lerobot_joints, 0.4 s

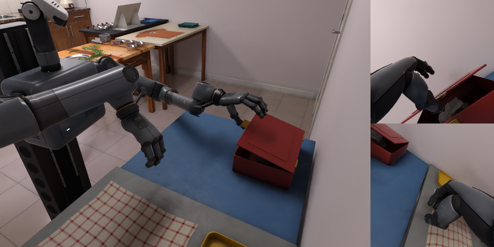R joints 95 70 -72 122 -107 92 -88, 470 -102 136, 0 0 -100, 94 -35 0, 21, tips 17 28 123, 25 65 125, 6 65 124, -14 65 121. L joints 30 48 -29 104 -1 -30 57, 719 185 150, 73 -18 -65, -63 16 -76, 76, tips 16 -1 124, 28 -92 125, 6 -93 125, -17 -93 121. Torso joints 482. Base. Camera 768 -577 589, -31 79 -53, 93 36 -2
{"right_j1.pos": 95.3, "right_j2.pos": 70.3, "right_j3.pos": -72.3, "right_j4.pos": 122.1, "right_j5.pos": -106.7, "right_j6.pos": 92.0, "right_j7.pos": -87.8, "right_grip.pos": 22, "right_thumb_x.pos": 17.2, "right_thumb_y.pos": 27.9, "right_thumb_z.pos": 123.1, "right_index_x.pos": 25.1, "right_index_y.pos": 64.9, "right_index_z.pos": 124.8, "right_middle_x.pos": 5.6, "right_middle_y.pos": 65.4, "right_middle_z.pos": 124.3, "right_ring_x.pos": -14.2, "right_ring_y.pos": 65.3, "right_ring_z.pos": 120.7, "left_j1.pos": 29.5, "left_j2.pos": 48.5, "left_j3.pos": -29.1, "left_j4.pos": 104.3, "left_j5.pos": -1.3, "left_j6.pos": -30.2, "left_j7.pos": 57.2, "left_grip.pos": 79, "left_thumb_x.pos": 16.3, "left_thumb_y.pos": -0.6, "left_thumb_z.pos": 123.8, "left_index_x.pos": 27.7, "left_index_y.pos": -92.4, "left_index_z.pos": 125.0, "left_middle_x.pos": 5.6, "left_middle_y.pos": -93.2, "left_middle_z.pos": 124.8, "left_ring_x.pos": -16.7, "left_ring_y.pos": -93.1, "left_ring_z.pos": 121.2, "t1.pos": 481.8, "forward.pos": 0.0, "left.pos": 0.0, "turn_left.pos": 0.0}

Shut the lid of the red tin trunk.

{"right_j1.pos": 95.3, "right_j2.pos": 70.3, "right_j3.pos": -72.3, "right_j4.pos": 122.1, "right_j5.pos": -106.7, "right_j6.pos": 92.0, "right_j7.pos": -87.9, "right_grip.pos": 22, "right_thumb_x.pos": 16.8, "right_thumb_y.pos": 27.7, "right_thumb_z.pos": 122.9, "right_index_x.pos": 25.4, "right_index_y.pos": 65.5, "right_index_z.pos": 124.9, "right_middle_x.pos": 5.6, "right_middle_y.pos": 65.4, "right_middle_z.pos": 124.3, "right_ring_x.pos": -14.3, "right_ring_y.pos": 64.9, "right_ring_z.pos": 120.6, "left_j1.pos": 27.4, "left_j2.pos": 47.2, "left_j3.pos": -29.6, "left_j4.pos": 103.2, "left_j5.pos": -2.5, "left_j6.pos": -29.1, "left_j7.pos": 56.7, "left_grip.pos": 78, "left_thumb_x.pos": 17.1, "left_thumb_y.pos": -0.5, "left_thumb_z.pos": 123.8, "left_index_x.pos": 27.7, "left_index_y.pos": -92.7, "left_index_z.pos": 124.4, "left_middle_x.pos": 5.6, "left_middle_y.pos": -92.5, "left_middle_z.pos": 124.5, "left_ring_x.pos": -16.8, "left_ring_y.pos": -93.1, "left_ring_z.pos": 120.7, "t1.pos": 481.8, "forward.pos": 0.0, "left.pos": 0.0, "turn_left.pos": 0.0}
